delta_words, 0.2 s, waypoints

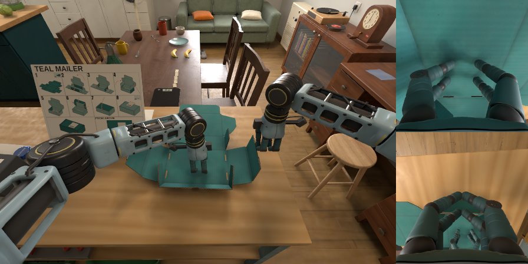R 221 475 378, 5 100 1, -3 1 -100, 0, tips 19 -7 130, 19 7 130, -19 6 129, -19 -8 130. L 9 577 374, 13 99 2, 3 -2 100, 33, tips 19 29 129, 19 -20 128, -19 -30 130, -19 30 131. Base. Head 0 47. Camera 595, 0 73 68, 100 0 0

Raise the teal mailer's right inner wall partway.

R left 49 up 21 away 2 tipaway 0t500502499i500497499m500497500r500503499 L left 1 down 10 near 1 tipnear 1 tipright 1 open 13t500502501i500489503m500500500r500500500 B500500500
